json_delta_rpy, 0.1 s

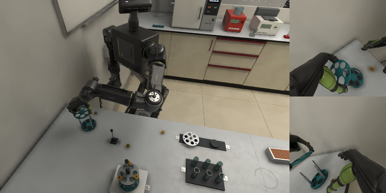R 415 -7 56, 79 48 -37, 56 -81 15, 96, tips 15 -12 123, 21 106 124, 4 106 125, -13 107 122, -28 104 102. L 523 81 142, -1 0 -100, -59 81 1, 85, tips 15 3 124, 24 -97 125, 6 -97 125, -10 -42 56, -22 -42 51. Base. Camera 726 740 824, -54 -49 -69, -68 73 1

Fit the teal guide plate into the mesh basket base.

{"left": {"position": {"x": -0.1, "y": -0.8, "z": -6.5}, "grip": 0.74}}
